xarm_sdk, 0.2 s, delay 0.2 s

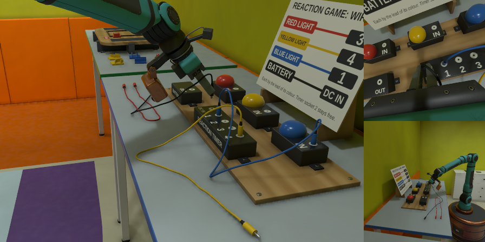R 666 209 109, 59 -11 -80, -23 -97 -4, 10. Camera 174 -626 418, 41 83 -39, 90 -44 1
arm.set_servo_cartesian([665.8, 209.4, 109.3, -177.4, -36.9, -15.1])
arm.set_gripper_position(81)

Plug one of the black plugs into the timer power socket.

arm.set_servo_cartesian([664.9, 201.5, 93.8, -180.0, -36.3, -13.9])
arm.set_gripper_position(4)
